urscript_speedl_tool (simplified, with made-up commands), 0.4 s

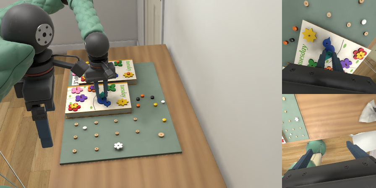R -200 433 536, 0 100 0, 18 0 -98, 110. L -161 707 1047, 0 100 0, -96 0 -29, 20. Camera 775, -1 56 83, 100 1 0

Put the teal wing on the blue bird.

right: speedl(in_tool([0.000, 0.000, 0.000, 0.00, 0.00, 0.00]), a=5)
right: rq_move(0)
left: speedl(in_tool([-0.001, 0.001, 0.022, 0.00, 0.00, 0.03]), a=5)
left: rq_move(233)
